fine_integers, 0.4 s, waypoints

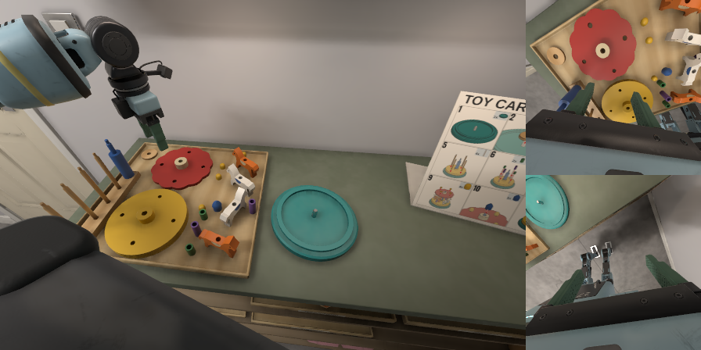R 300 -246 364, 0 0 -100, 0 -100 0, 110. L 471 444 172, 0 -1 -100, -38 -92 1, 66. Base. Head 23 46. Camera 178 31 486, 64 27 -72, 39 -92 0
29972,-24627,36387,-31407,6,-6,11000,47113,44438,17192,30754,-6104,-17,6622,0,0,0,3999,8009

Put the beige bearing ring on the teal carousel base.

29985,-24621,36404,-31411,6,-3,11000,52343,56079,9737,29650,-10232,103,6622,3,1,0,3992,8006
